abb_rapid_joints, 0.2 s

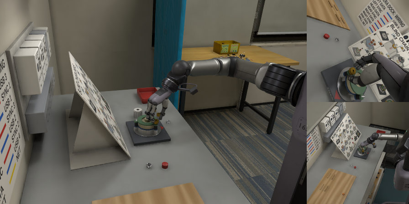R joints 110 115 75 120 -99 -54 4, 389 -409 81, 10 0 -99, 99 5 10, 27, tips 12 20 105, 20 59 106, 6 59 105, -9 34 55. Torso joints 661. Base. Camera 872 263 546, -51 -74 -43, -83 56 4
MoveAbsJ [110.0,115.3,75.0,120.1,-98.7,-54.2,3.6], vmax, fine, tool0;
g_MoveTo 26.6;
Set_thumb [12.4,20.2,104.5];
Set_index [20.1,59.3,105.6];
Set_middle [5.7,59.5,105.5];
Set_ring [-8.5,33.5,54.9];
Set_torso [661.3];
Set_base [0.0,0.0,0.0];

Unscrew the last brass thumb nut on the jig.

MoveAbsJ [110.9,112.3,71.9,130.0,-128.7,-67.2,52.1], vmax, fine, tool0;
g_MoveTo 26.4;
Set_thumb [11.8,20.1,104.8];
Set_middle [5.7,59.4,105.5];
Set_ring [-8.6,33.7,55.4];
Set_torso [662.8];
Set_base [-0.1,-0.1,0.0];
